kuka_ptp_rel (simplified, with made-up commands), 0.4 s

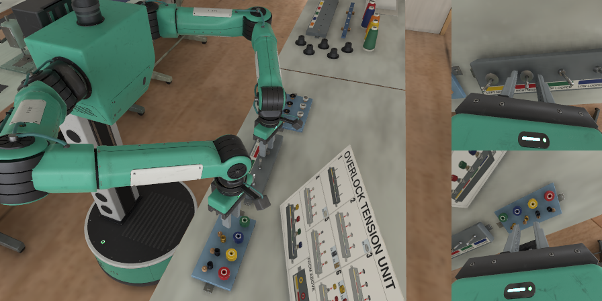R joints 115 48 -121 94 -75 77 -126, 625 -320 160, 0 -1 -100, -24 -97 1, 27. L joints 89 21 -100 89 -91 80 -126, 609 47 54, 0 0 -100, -24 -97 0, 37. Torso joints 627. Base. Camera 799 -753 848, -28 66 -70, 93 37 -2

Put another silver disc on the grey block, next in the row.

R: PTP_REL {A1 0.01, A2 -0.10, A3 0.01, A4 -0.02, A5 0.02, A6 0.03, A7 0.07}
L: PTP_REL {A1 3.66, A2 3.31, A3 2.39, A4 3.03, A5 3.02, A6 3.77, A7 -0.66}
